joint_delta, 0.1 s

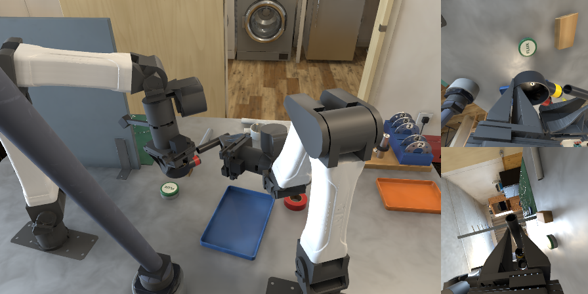R joints 30 5 156 -62 50 -94, 377 -27 943, 33 94 -12, -7 -10 -99, 19. L joints 58 1 101 72 85 -60, 227 75 946, -2 -13 -99, 88 -47 4, 4. Camera -320 -231 1445, 78 24 -58, 28 -96 -3

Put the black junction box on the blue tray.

R511461512532520481490 L500500500500500500496
